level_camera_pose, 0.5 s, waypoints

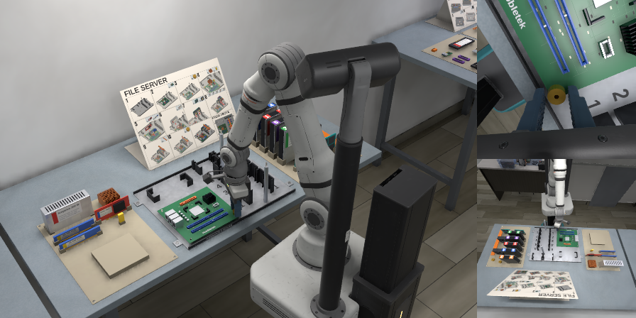R -24 1173 1320, 0 100 0, -32 0 95, 28. Base. Camera 1208, -1 59 80, 100 1 0
R494793580500600500468500595028 B500500500

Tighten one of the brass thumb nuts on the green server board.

R494794580500600500401500515028
